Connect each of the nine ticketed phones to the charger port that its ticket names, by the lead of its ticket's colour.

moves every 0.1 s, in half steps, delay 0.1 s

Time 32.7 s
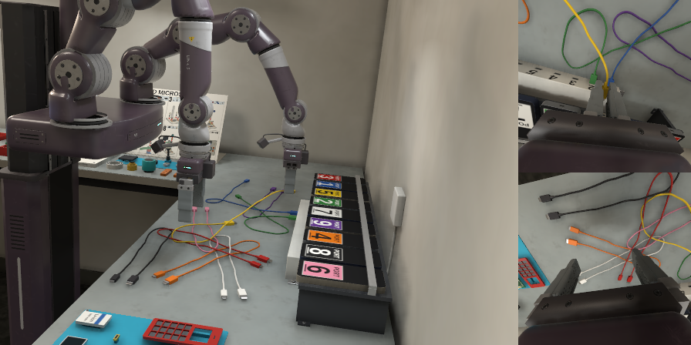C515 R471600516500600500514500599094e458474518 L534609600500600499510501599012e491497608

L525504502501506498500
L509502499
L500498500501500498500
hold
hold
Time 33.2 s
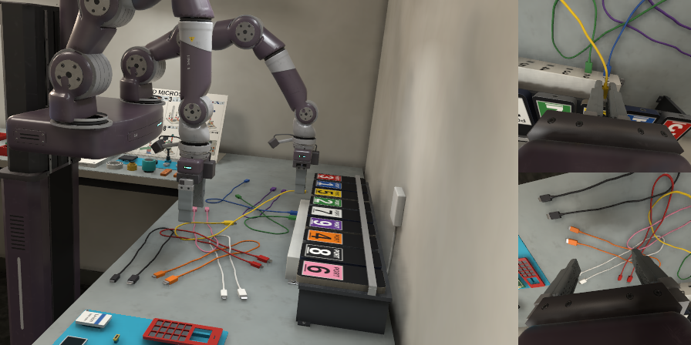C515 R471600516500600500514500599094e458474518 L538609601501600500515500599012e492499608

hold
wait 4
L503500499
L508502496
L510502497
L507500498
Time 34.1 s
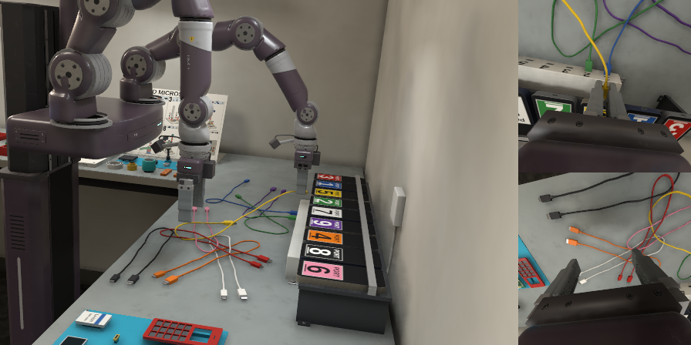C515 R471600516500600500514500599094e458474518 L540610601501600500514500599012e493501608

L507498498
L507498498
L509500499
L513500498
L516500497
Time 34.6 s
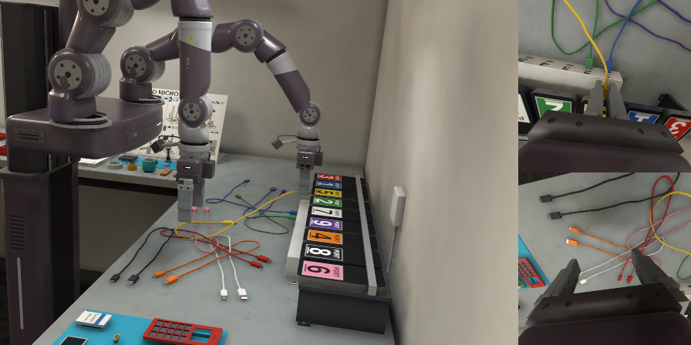C515 R471600516500600500514500599094e458474518 L541610601500600500514500599012e494502607

L518500496
L518500496
hold
hold
L514500496
L516498497
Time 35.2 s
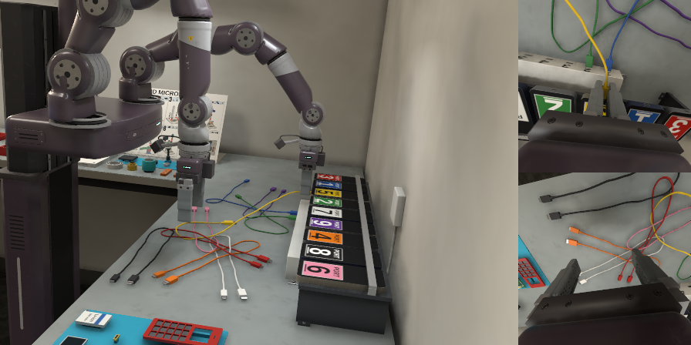C515 R471600516501600500514500599094e458474518 L542610601499600500514500599012e494504607

hold
hold
L510500497
L503500499
L498498499
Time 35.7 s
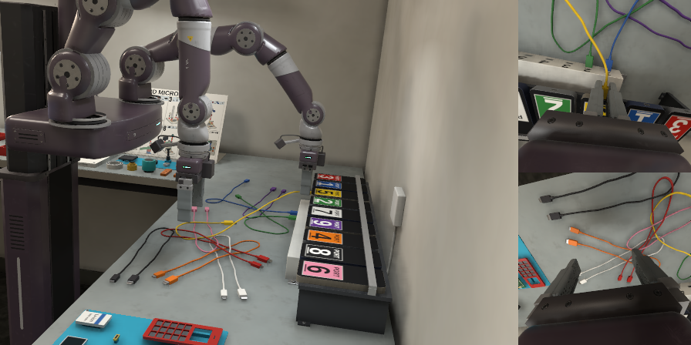C515 R471600516500600500514500599094e458474518 L542610601500600500515500599012e494503607

L496498499
L496498499
hold
hold
hold
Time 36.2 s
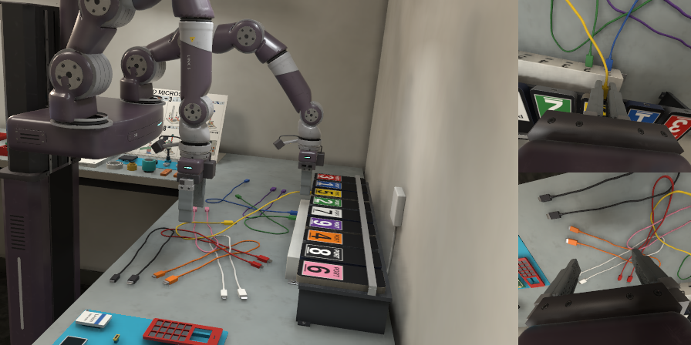C515 R471600516500600500514500599094e458474518 L542610601501600500514500599012e494502607

L496498499500500500510
hold
hold
hold
L496496501
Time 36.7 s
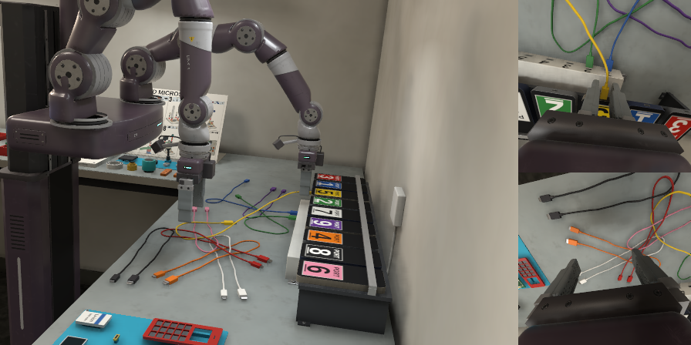C515 R471600516500600500514500599094e458474518 L542610600501600500514500599022e493502607

L483482501500498500500
L465470498500494500500
L433472486500478500500
L405484470499460502506
L389492460499448502500
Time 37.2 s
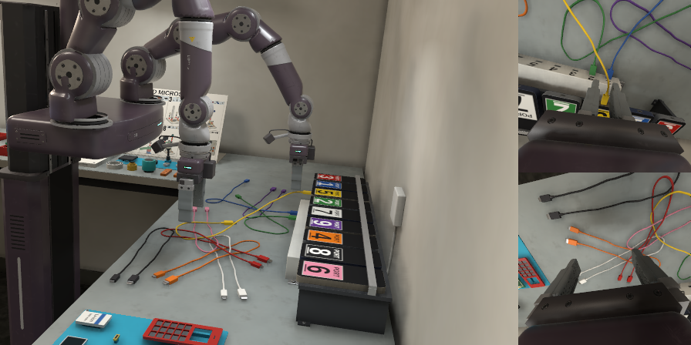C515 R471600516500600500514500599094e458474518 L529605597501600500499500600028e488492605

L384496456499444502500
L382498455499444502500
L380500455497444503500
L381504457497442503500
L389512460499444502500
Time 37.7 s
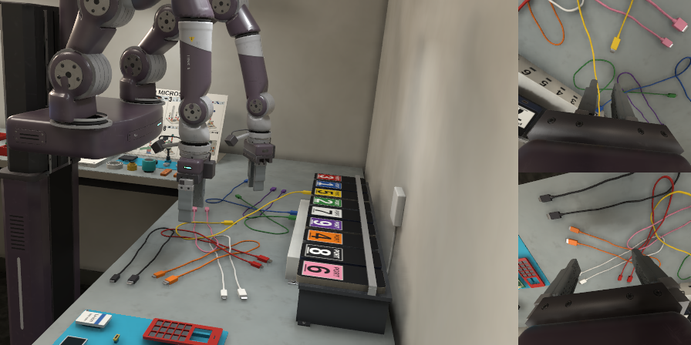C515 R471600516500600500514500599094e458474518 L500605585501600500451501587028e477482595

L423536472499452502500
L461560485499462502500
L487560495499474502500
L496544501500486500500
L497520501498494499500
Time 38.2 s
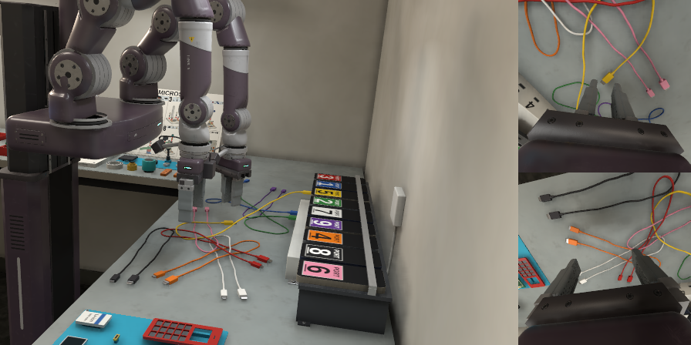C515 R471600516500600500514500599094e458474518 L490617581500600500428500569028e478491587

hold
hold
L498500499500500500500
L500500500
hold
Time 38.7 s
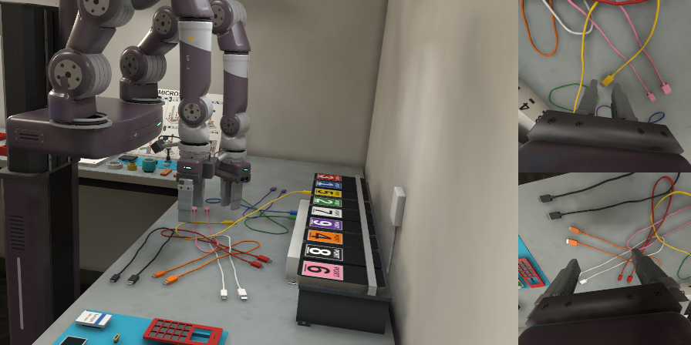C515 R471600516500600500514500599094e458474518 L489618581500600500427500568028e478492587

hold
L497498501
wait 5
L497500503500514500500
L494502504501528498500
L494502506501542498500
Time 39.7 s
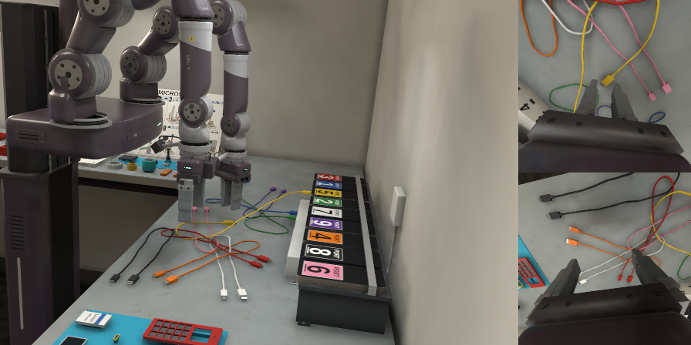C515 R471600516500600500514500599094e458474518 L489618581500600500431500573028e478492587

L492504506500550500500
L491504508500554500500
L491508508500554500500
Re498500499 L494524506500544500500e520522492
L494542504500530500500e523542489
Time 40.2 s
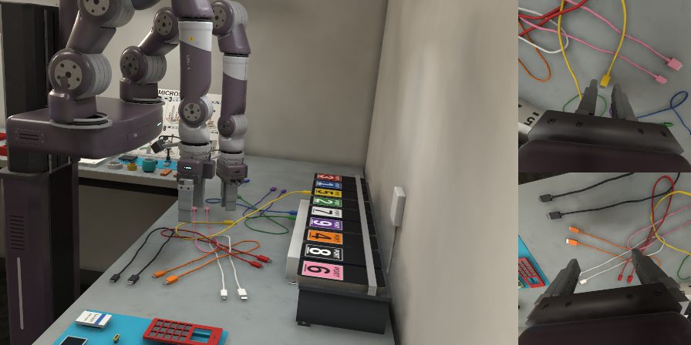C515 R471600516500600500514500599094e458474518 L487620583500600500470500595028e480494587

L497550503500516500500e521550488
L497546501
L497532501
L497520501
hold
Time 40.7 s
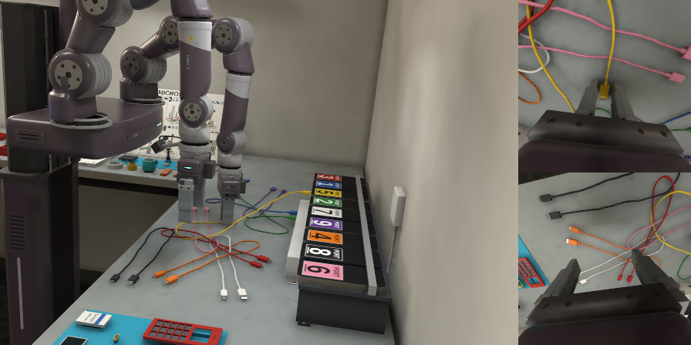C515 R471600516500600500514500599094e457474519 L487631583499600500480500598028e484504585

L500502500
hold
hold
L500502500501500498472
hold
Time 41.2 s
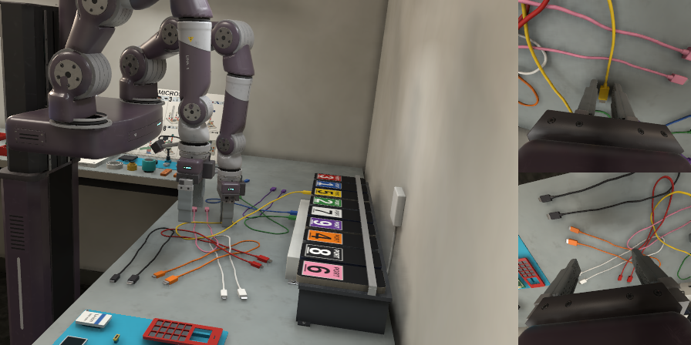C515 R471600516500600500514500599094e457475518 L487631583499600500480500598028e484504585

hold
L498502499498500499500
L498490499498502499500
L498472499498508499500
L506448496500516500500
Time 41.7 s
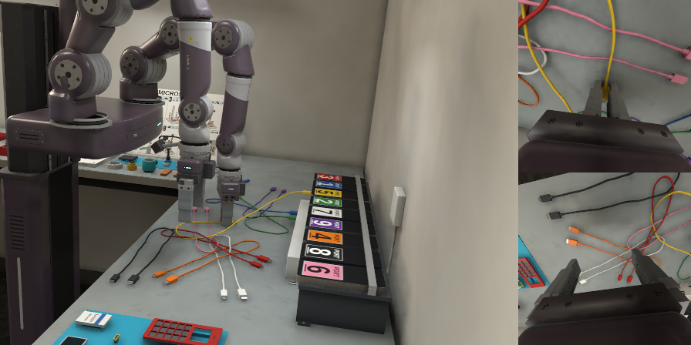C515 R471600516500600500514500599094e457475518 L487630583500600500481500598015e483502585

L518428491502524501500
L540434476502526501500
L570462456500522500500
L592488443498518499500
L597498438498518499500
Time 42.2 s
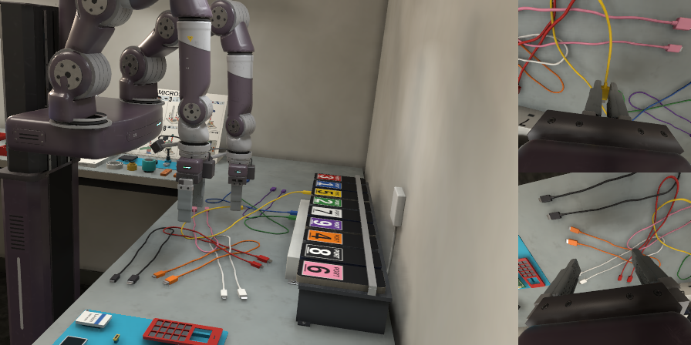C515 R471600516500600500514500599094e457474518 L498617577500600500500500600015e481494585

L597500438498518499500
L595500439499518497500
L578514451499514497500
L549536468499508497500
L523548482499504497500
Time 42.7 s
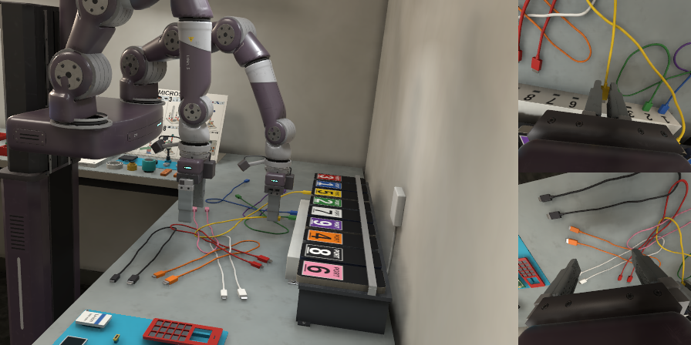C515 R471600516500600500514500599094e457474519 L521620562500600500514500599015e486507582

L508540488499502496500
L503522491
hold
hold
hold
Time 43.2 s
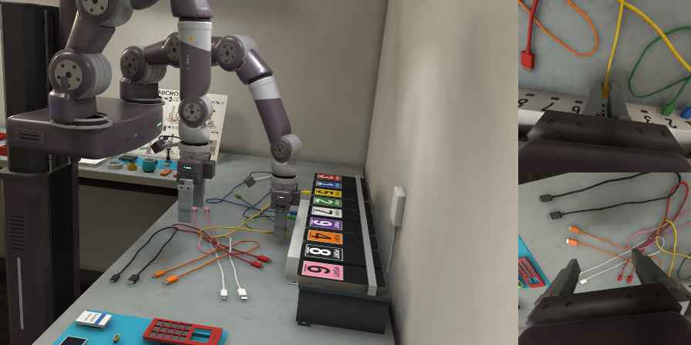C515 R471600516500600500514500599094e457474519 L524627560501600500516500599015e487513580

L499500502
hold
hold
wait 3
L502498501
L506498500
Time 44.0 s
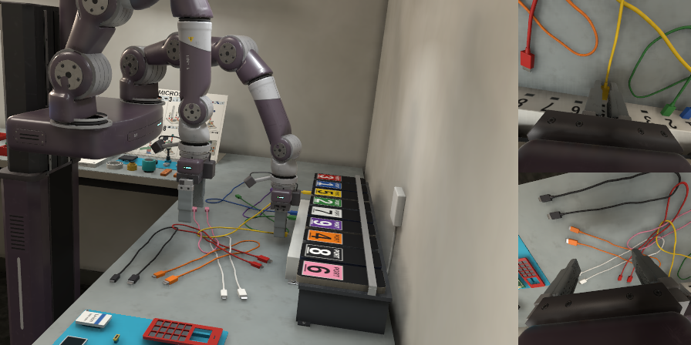C515 R471600516500600500514500599094e457474519 L524627560501600500516500599015e487513580

L508498501
L508498501
L506498500
L506498500
L509498499
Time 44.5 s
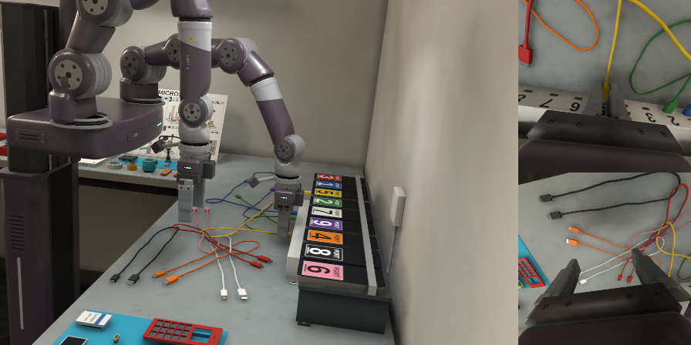C515 R471600516500600500514500599094e457474519 L526627560501600500516500599015e488515581

L511498498
L516498497
L518498498
L516498497
L516498497
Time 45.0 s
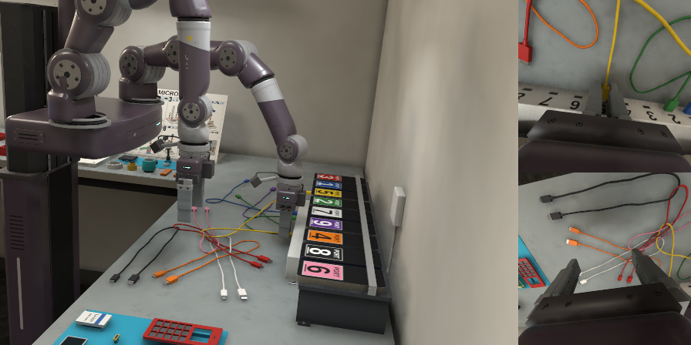C515 R470600516500600500514500599094e457475518 L527627560500600500516500599015e488516581

hold
hold
L522498497
L527498496
L525498496
L520498496
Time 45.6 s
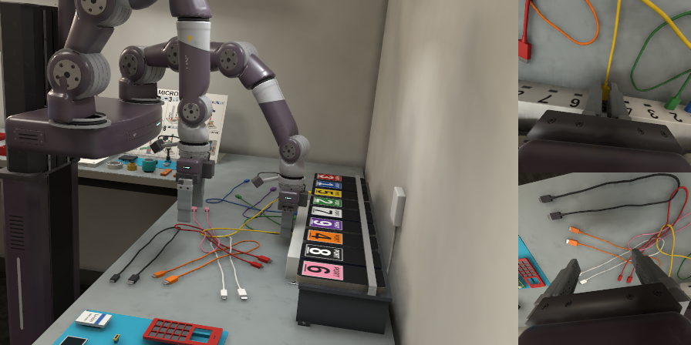C515 R470600516501600500514500599094e457475518 L528627560499600500516500599015e489518581

L513498498
L504498499
L500498500
L497498501
R497498501
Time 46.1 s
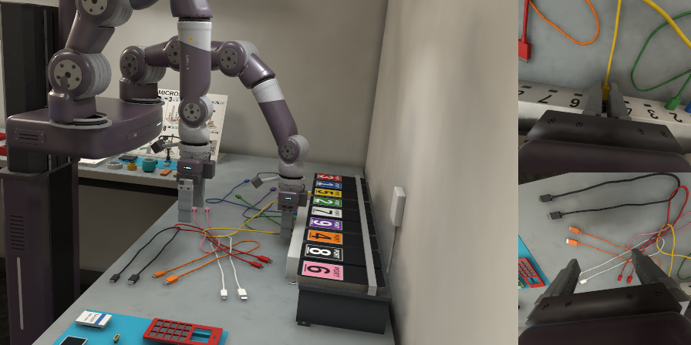C515 R471600516500600500514500599094e457475518 L528627560501600500516500599015e488516581

hold
hold
hold
R488506492500518500460e511504487 L496498501500500500510e499500502
R475514479500540500460 L496494501
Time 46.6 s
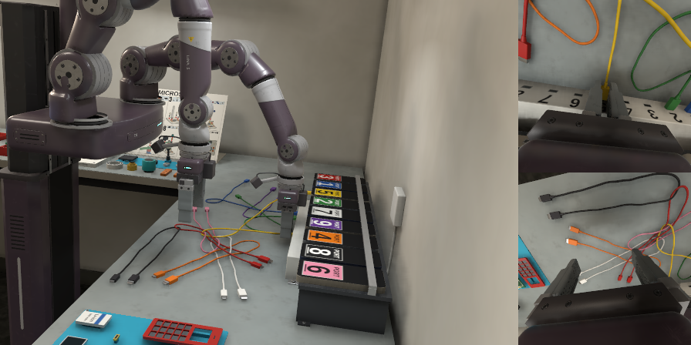C515 R470601515500600500518500598080e458475518 L528627560501600500516500599017e488516581

R459524465500566500460 L491476501
R448530455500584500474 L485456506
R442534448500596500500 L473436523
R440536448500602500500 L459428545
R440538448498602499500 L453438575
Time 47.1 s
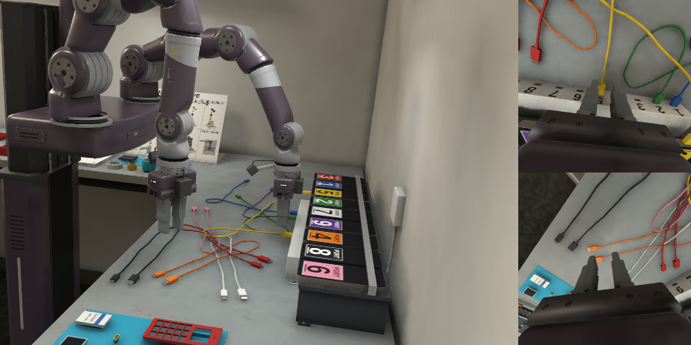C515 R458609503500600501580500560028e456482504 L523616564502600499516500599025e485502583

R443536449498600499500 L449454599
R450532455497590501500 L448466609501500503500
R456526462497576501500 L445468610
R467520472497556501500 L445468610
R479512482498536499500 L447466606
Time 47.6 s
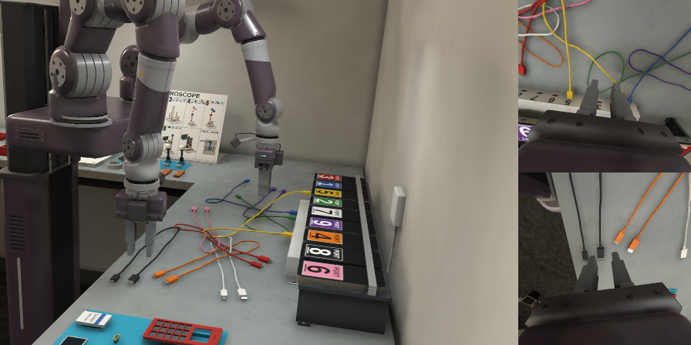C515 R447617492500600500600500494028e452489490 L510607587501600499516501599025e482487595

R488504492498518499500 L452470596
L460476581
R500498500 L471484560
L480490540
L488494521
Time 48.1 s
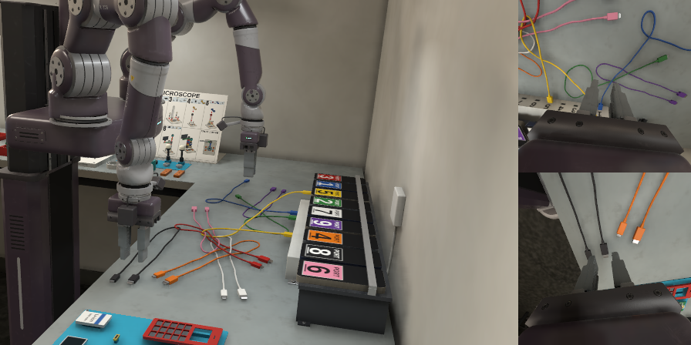C515 R445618491500600500599500483028e450491486 L500600607501600499516501599025e477477611

hold
hold
L499498502502500501500
hold
hold
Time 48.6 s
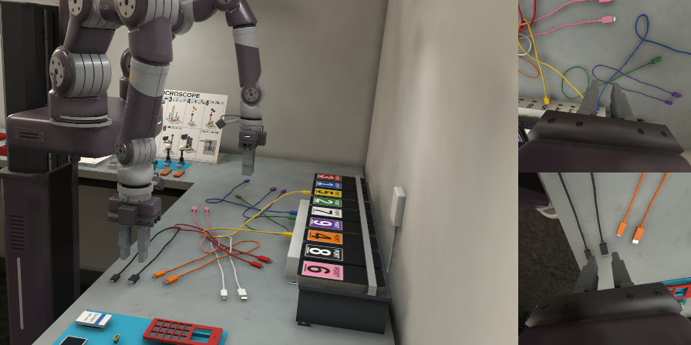C515 R445618491500600500599500483028e450491486 L500600608500600500516500599025e477476611

hold
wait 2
R497518509
R499540516
R497554516
R499552508
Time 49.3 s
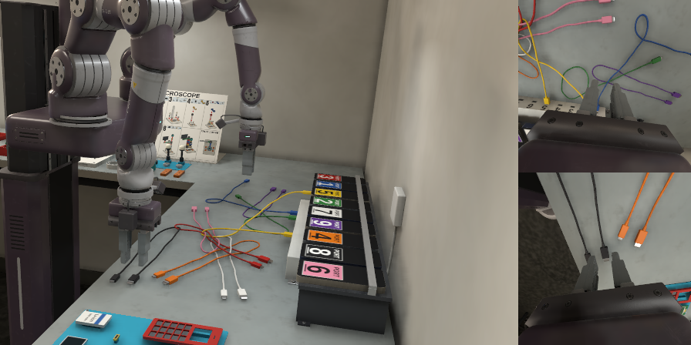C515 R445624492500600499599500483028e453499486 L500600608500600500516500599025e477476611

R497540503
R497526501
hold
R499502502
hold
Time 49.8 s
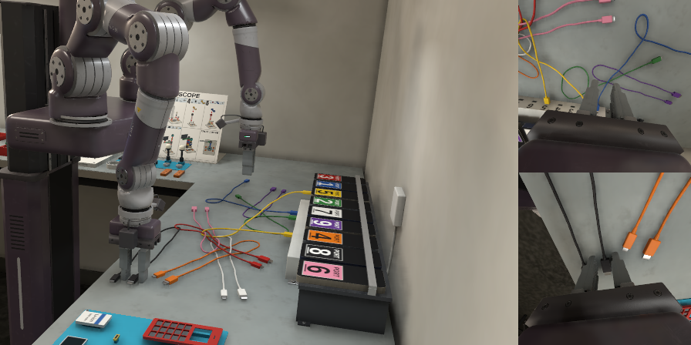C515 R445631493500600500599500483028e455506485 L499600608500600500516500599025e477476611

hold
R499502502500500500473
hold
hold
hold
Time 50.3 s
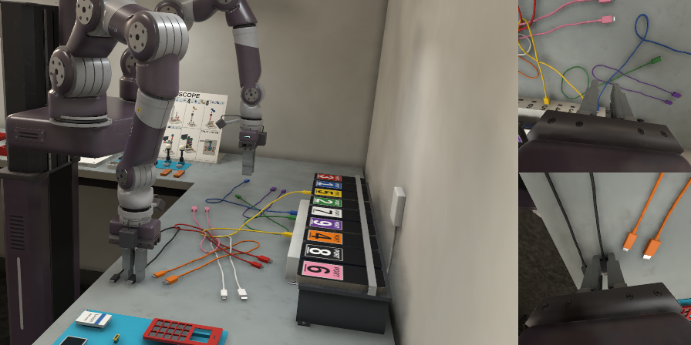C515 R445631493500600500599500483015e455506485 L500600608500600500516500599025e477476611

R500490500500496500500
R500468500500490500500
R513444506500476500500
R536428519500458500500
R567436532500442500500
R595466543502434501500
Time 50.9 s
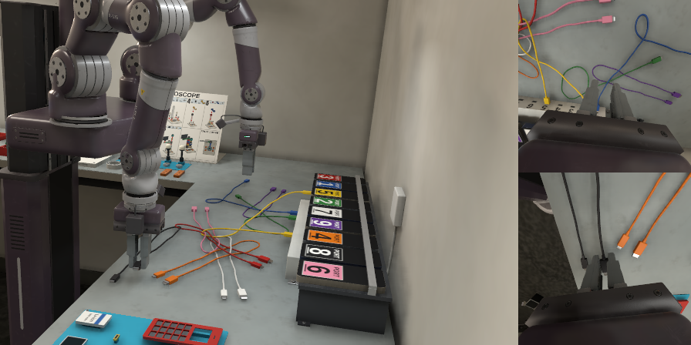C515 R450620495500600499600500505015e457492494 L499600608500600500516500599025e477476611

R610490550502432501500
R617498553503432499500
R615498552501432498500
R616500550501430498500
R613500551501430498500
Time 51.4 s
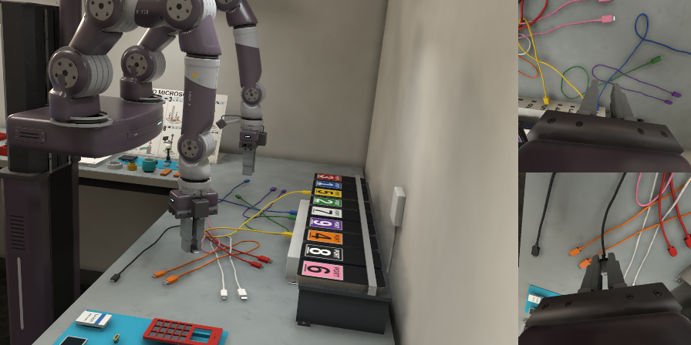C515 R479617508500600500579500561015e468491513 L500600608500600500516500599025e477476611

R615500554501430498500
R618498555501430498500
R617500555501430498500
R602512548501440498500
R574534536501456498500
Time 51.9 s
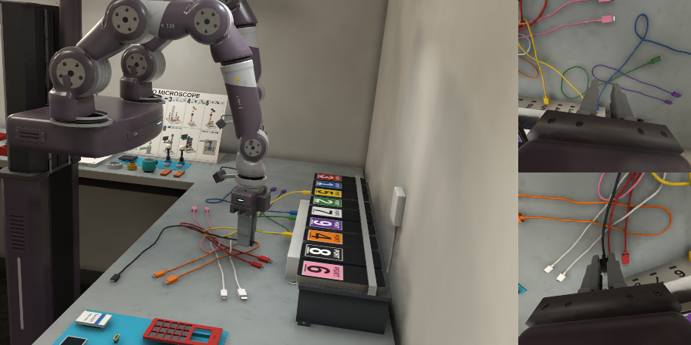C515 R508618522500600499530501596015e477500524 L500600608500600500516500599025e477476611

R545546524501474496500
R523540514
R509524510
R502510505
hold
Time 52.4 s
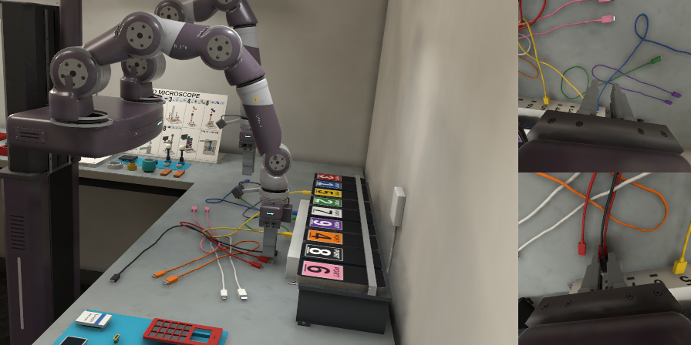C515 R517627527501600500514500599015e480509527 L500600608500600500516500599025e477476611

hold
hold
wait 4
R506496496
R513496494500502500500
R515496494
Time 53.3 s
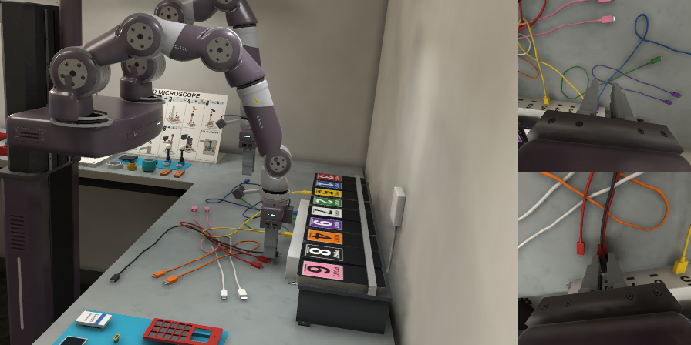C515 R519626526501600500515500599015e481510526 L500600608500600500516500599025e477476611

R512498496
R510498497
R509498499
R507498498
R507498498
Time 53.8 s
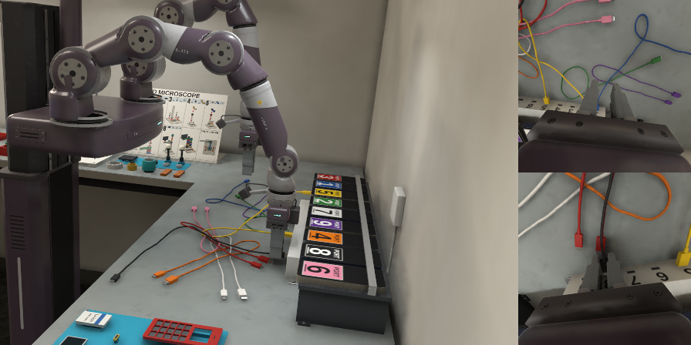C515 R521626526501600500515500599015e481511526 L500600608500600500516500599025e477476611

R509498499
R511498499
R513498498
R516498497
R516498497
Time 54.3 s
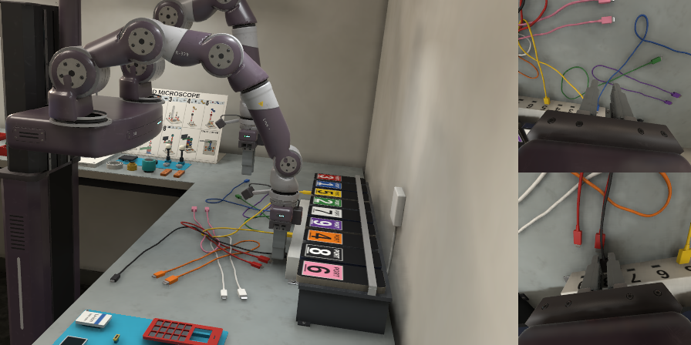C515 R523626526500600500515500599015e482513526 L499600608500600500516500599025e477476611

hold
hold
hold
R518498498
R525498496
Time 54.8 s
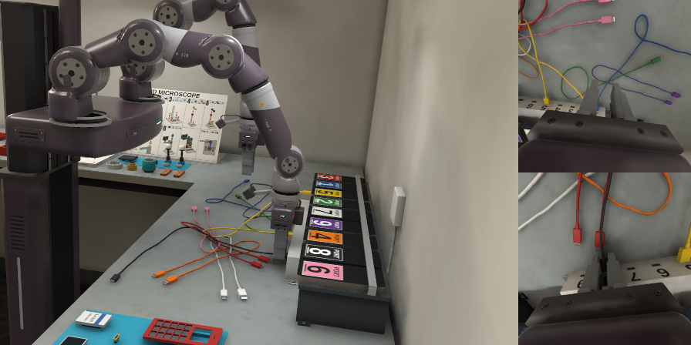C515 R523626526500600500515500599015e482513526 L499600608500600500516500599025e477476611

R522498497
hold
R511498498
R502498501
R497498501
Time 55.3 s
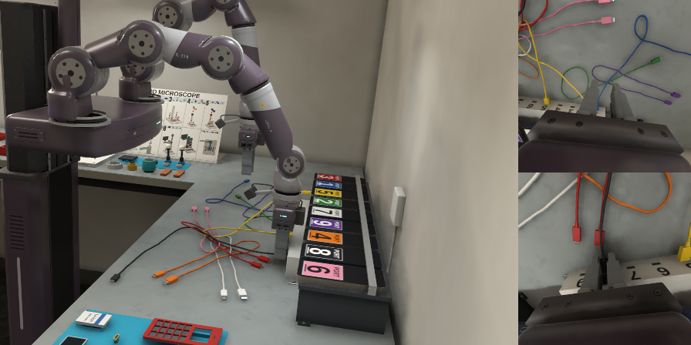C515 R524626525500600500515500599015e482513526 L499600608500600500516500599025e477476611

R496498501
R496498501
hold
hold
hold
R496498501500500500510
